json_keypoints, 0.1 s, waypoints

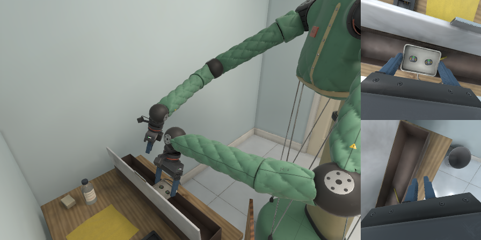R 907 99 903, 34 0 -94, -16 -99 -6, 16. L 803 320 876, 24 26 -93, 72 -70 0, 89. Camera 675 934 1487, 7 -89 -45, -100 -5 -6
{"right": {"points": [866.5, 98.7, 1015.7, 910.0, 116.8, 903.9, 904.2, 81.1, 901.7]}, "left": {"points": [774.1, 289.4, 987.8, 842.6, 282.3, 875.4, 764.4, 358.3, 875.8]}}

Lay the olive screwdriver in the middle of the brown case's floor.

{"right": {"points": [875.7, 47.1, 1022.4, 919.2, 64.4, 910.5, 913.2, 28.7, 908.5]}, "left": {"points": [807.6, 259.5, 937.0, 874.9, 254.3, 825.4, 801.6, 325.4, 824.6]}}
